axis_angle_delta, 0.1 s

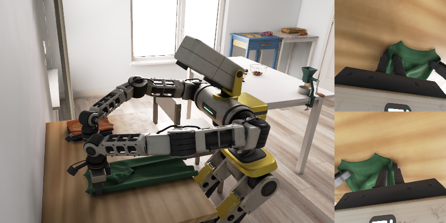R 579 -87 15, 0 14 -99, 0 -99 -14, 18. L 582 68 15, 0 -14 -99, -1 -99 14, 18. Base. Camera 659 933 710, -33 -85 -41, -94 35 3

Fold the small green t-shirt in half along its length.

right position: 0.0 0.4 -0.1; gripper: 1.0
left position: 0.0 -0.4 -0.1; gripper: 1.1
base: 0.0 0.0 0.0
